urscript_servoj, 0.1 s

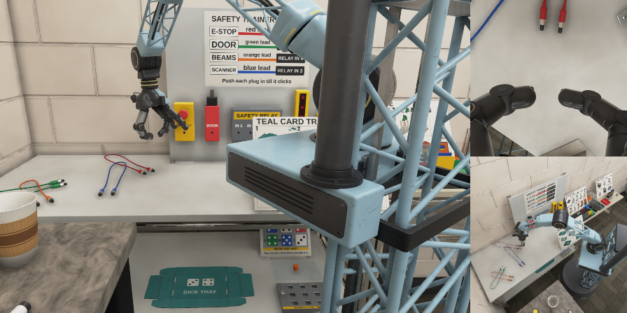R joints -22 47 -17 87 13 51 72, 793 123 162, -4 -5 -100, 32 -95 4, 26, tips 0 -27 158, 30 124 157, 0 22 160, -30 124 157. Torso joints 582. Camera -358 591 474, 77 -56 -30, -58 -81 1
servoj([-0.3819, 0.8222, -0.3053, 1.5150, 0.2304, 0.8883, 1.2647])
rq_move(212)
set_thumb([0.000, -0.027, 0.158])
set_index([0.030, 0.124, 0.157])
set_middle([0.000, 0.022, 0.160])
set_ring([-0.030, 0.124, 0.157])
set_torso([0.582])

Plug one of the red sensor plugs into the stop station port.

servoj([-0.4039, 0.9314, -0.3269, 1.3760, 0.2320, 0.9197, 1.3469])
rq_move(217)
set_thumb([0.000, -0.026, 0.157])
set_index([0.030, 0.123, 0.157])
set_middle([0.000, 0.019, 0.159])
set_ring([-0.030, 0.125, 0.157])
